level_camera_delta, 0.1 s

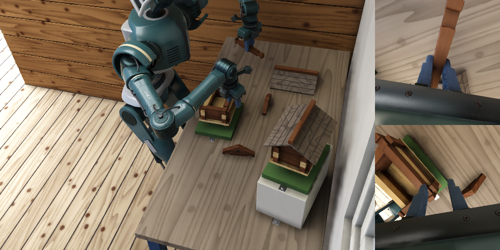R 85 1169 1265, 14 97 21, 68 6 -73, 36. L 187 1221 1685, -1 100 0, 78 0 63, 17. Base. Camera 1359, -6 71 70, 100 8 0

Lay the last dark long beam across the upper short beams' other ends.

R504504477498514503500 L479482452499516500483 B500500500
